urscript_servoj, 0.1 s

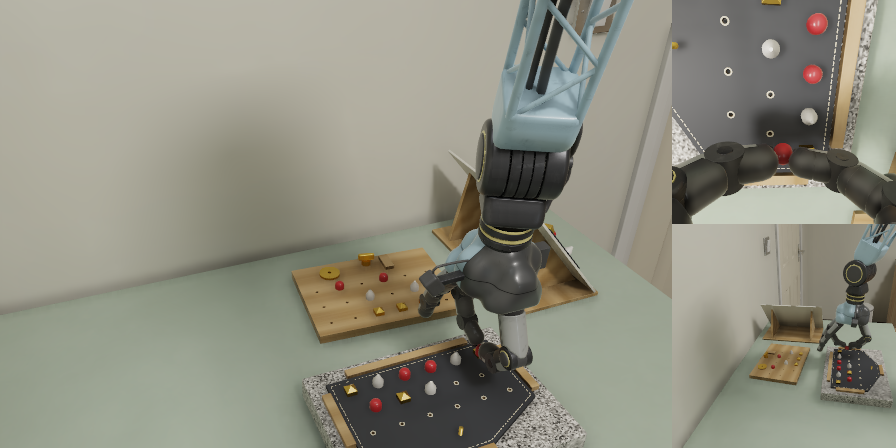R joints 16 42 -9 116 20 20 -26, 613 -236 76, 7 -2 -100, 97 -25 7, 7, tips 0 -17 158, 30 95 176, 0 14 160, -30 94 177. Torso joints 594. Camera 204 274 640, 71 -49 -52, -57 -82 0
servoj([0.2740, 0.7303, -0.1613, 2.0184, 0.3444, 0.3470, -0.4590])
rq_move(243)
set_thumb([0.000, -0.017, 0.158])
set_index([0.030, 0.095, 0.176])
set_middle([0.000, 0.014, 0.160])
set_ring([-0.030, 0.094, 0.177])
set_torso([0.594])

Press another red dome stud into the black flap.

servoj([0.2849, 0.7296, -0.1508, 2.0358, 0.3395, 0.3377, -0.4758])
rq_move(255)
set_thumb([0.000, -0.009, 0.154])
set_middle([0.000, 0.002, 0.154])
